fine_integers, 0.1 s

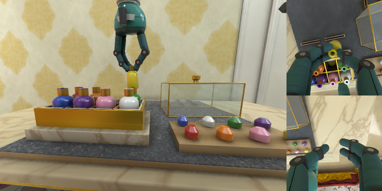R 455 -377 1018, -2 -1 -100, 0 -100 1, 21, tips 0 -19 145, 12 19 146, -12 19 147. L 491 70 969, 27 0 -96, -24 -97 -7, 7, tips 0 12 145, 12 -10 146, -12 -13 147. Base. Head 5 8. Camera 182 8 919, 99 9 -14, 9 -100 0
45450,-37730,101830,31292,-17,-256,2128,0,-1942,14496,1151,1897,14644,-1151,1895,14689,49087,6964,96876,-30527,3829,-4152,680,0,1218,14478,1152,-1021,14577,-1151,-1323,14659,0,0,0,875,1396

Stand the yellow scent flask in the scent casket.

45443,-37735,101844,31282,-17,-247,2136,0,-1950,14493,1151,1907,14639,-1152,1904,14684,44619,8585,97174,-30512,3827,-3998,0,0,74,13994,1151,-358,14316,-1151,-219,14253,-1,-10,0,856,1392
